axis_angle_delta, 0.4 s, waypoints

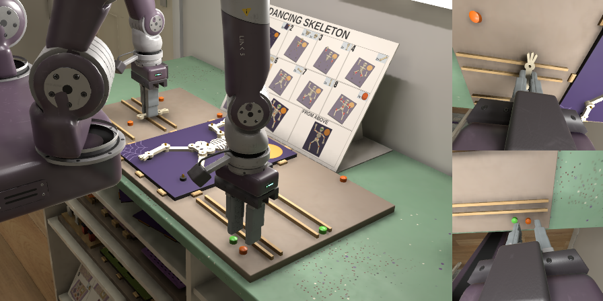R 272 -322 60, 0 0 -100, 14 -99 0, 30. L 416 235 42, -1 0 -100, -3 -100 0, 11. Base. Camera -231 -925 610, 54 71 -46, 80 -60 2

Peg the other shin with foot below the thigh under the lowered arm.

right position: 0.0 0.0 0.0; rotation: 0.97 -0.20 0.11 0.1
left position: -0.5 -5.9 2.7; rotation: -0.01 -0.01 -1.00 30.6; gripper: 0.0
base: 0.0 0.0 0.0
